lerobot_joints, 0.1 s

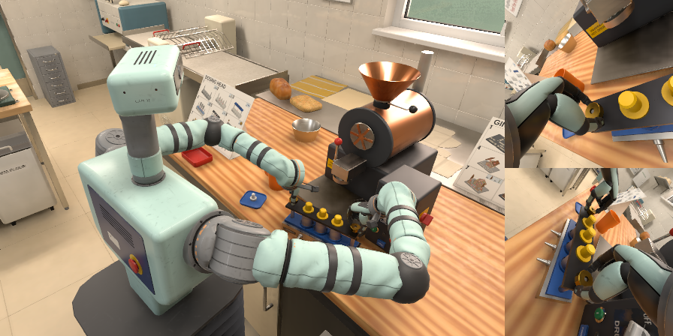R joints 57 65 -58 86 129 -69 -34, 504 -252 124, 0 0 -100, 27 96 -1, 13, tips 13 23 104, 12 59 105, 6 38 53. L joints 84 15 -81 85 95 -124 164, 476 -32 125, 0 -1 -100, -82 -57 1, 13, tips 14 -22 104, 13 -58 105, 5 -38 53. Torso joints 346. Base. Camera -247 -559 870, 58 58 -57, 70 -71 -1
{"right_j1.pos": 56.9, "right_j2.pos": 65.1, "right_j3.pos": -58.1, "right_j4.pos": 85.9, "right_j5.pos": 129.1, "right_j6.pos": -68.5, "right_j7.pos": -34.2, "right_grip.pos": 17, "right_thumb_x.pos": 12.8, "right_thumb_y.pos": 22.5, "right_thumb_z.pos": 103.9, "right_index_x.pos": 12.2, "right_index_y.pos": 58.7, "right_index_z.pos": 104.9, "right_middle_x.pos": 5.7, "right_middle_y.pos": 38.2, "right_middle_z.pos": 52.5, "left_j1.pos": 84.4, "left_j2.pos": 15.5, "left_j3.pos": -81.2, "left_j4.pos": 85.0, "left_j5.pos": 94.7, "left_j6.pos": -124.2, "left_j7.pos": 164.2, "left_grip.pos": 16, "left_thumb_x.pos": 13.9, "left_thumb_y.pos": -21.9, "left_thumb_z.pos": 104.1, "left_index_x.pos": 12.7, "left_index_y.pos": -58.0, "left_index_z.pos": 105.2, "left_middle_x.pos": 5.0, "left_middle_y.pos": -37.6, "left_middle_z.pos": 53.3, "t1.pos": 345.8, "forward.pos": 0.0, "left.pos": 0.0, "turn_left.pos": 0.0}

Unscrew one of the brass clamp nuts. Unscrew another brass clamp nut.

{"right_j1.pos": 57.4, "right_j2.pos": 63.2, "right_j3.pos": -57.3, "right_j4.pos": 82.5, "right_j5.pos": 133.9, "right_j6.pos": -74.6, "right_j7.pos": -40.4, "right_grip.pos": 14, "right_thumb_x.pos": 12.8, "right_thumb_y.pos": 22.6, "right_thumb_z.pos": 103.9, "right_index_x.pos": 12.2, "right_index_y.pos": 58.9, "right_index_z.pos": 104.9, "right_middle_x.pos": 5.7, "right_middle_y.pos": 37.7, "right_middle_z.pos": 52.8, "left_j1.pos": 86.4, "left_j2.pos": 13.6, "left_j3.pos": -82.7, "left_j4.pos": 81.6, "left_j5.pos": 100.5, "left_j6.pos": -127.4, "left_j7.pos": 171.5, "left_grip.pos": 14, "left_thumb_x.pos": 13.9, "left_thumb_y.pos": -21.8, "left_thumb_z.pos": 104.1, "left_index_x.pos": 13.7, "left_index_y.pos": -58.0, "left_index_z.pos": 105.2, "left_middle_x.pos": 5.0, "left_middle_y.pos": -37.6, "left_middle_z.pos": 53.2, "t1.pos": 345.8, "forward.pos": -0.1, "left.pos": 0.0, "turn_left.pos": 0.0}
